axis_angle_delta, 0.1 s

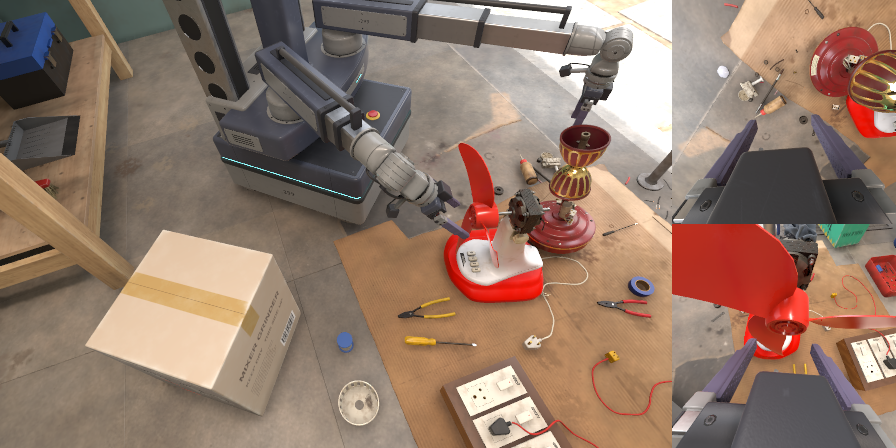R 582 -327 344, 56 31 -77, 48 -88 -1, 80. L 793 170 288, 0 0 -100, 0 -100 0, 80. Camera 609 -874 1060, -33 48 -81, 89 44 -10

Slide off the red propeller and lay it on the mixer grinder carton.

right position: 1.9 1.1 0.1; rotation: 0.52 -0.84 0.15 0.1
left position: 0.0 0.0 0.0
